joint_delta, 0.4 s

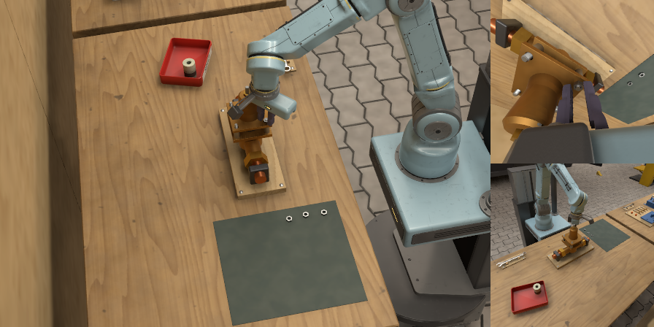R joints 15 12 16 108 -27 67 121, 490 -23 155, 5 -6 -100, -71 70 -8, 16. Torso joints 427. Base. Camera 693 1209 1480, -8 -64 -77, -98 18 -5

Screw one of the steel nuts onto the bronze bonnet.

R486509502489494502517499 B500500500
